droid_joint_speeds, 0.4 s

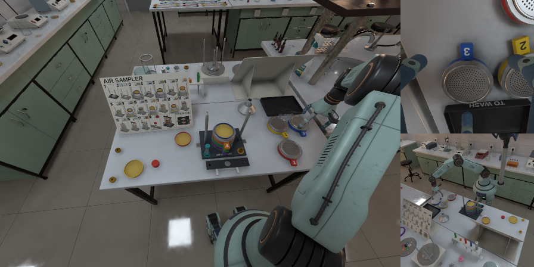R joints 49 45 73 8 57 -100, 387 -467 88, 1 0 -100, 69 73 0, 119, tips 0 -68 147, 59 34 147, -59 34 147. Torso joints 271. Base. Head -12 56. Camera 43 195 679, 55 -12 -83, -21 -98 0

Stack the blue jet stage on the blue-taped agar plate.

[-0.04, 0.11, -0.15, -0.01, 0.04, 0.05, 0.16, 0.000, 0.000, 0.000, 0.000, 0.000, 0.000, 0.000, 0.000, 0.000, 0.000, 0.000, 0.000, 0.000, 0.00, 0.00]
